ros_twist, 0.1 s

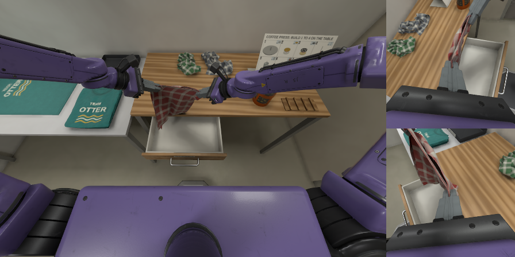R 516 -30 1092, 39 68 -62, 91 -38 16, 3. L 506 151 1137, 40 -64 -66, -91 -21 -35, 3. Base. Head 0 62. Camera 115 0 1522, 47 0 -88, 0 -100 0

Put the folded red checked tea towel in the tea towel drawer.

right_twist: {linear: {x: -0.027, y: -0.016, z: 0.016}, angular: {x: -0.29, y: -0.09, z: 0.17}}
right_gripper: {position: 0.000}
left_twist: {linear: {x: -0.021, y: -0.004, z: -0.004}, angular: {x: -0.01, y: 0.09, z: -0.14}}
left_gripper: {position: 0.000}
cmd_vel: {linear: {x: 0.000, y: 0.000}, angular: {z: 0.00}}
head: {pan: 0.00, tilt: 0.00}
